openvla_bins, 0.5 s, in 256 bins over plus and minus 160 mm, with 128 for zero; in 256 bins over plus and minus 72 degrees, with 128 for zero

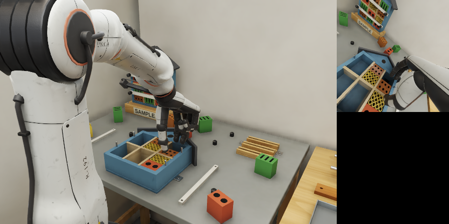R 14 97 938, -1 95 31, 54 -26 80, 64, tips 22 24 176, 33 109 178, 9 109 178, -14 57 93, -30 55 85. Base. Camera 1384, -2 -92 -39

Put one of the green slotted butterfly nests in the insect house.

218 122 115 131 135 130 120 128 128 128 128 128 128 128 128 128 128 128 128 128 128 128 128 128 128
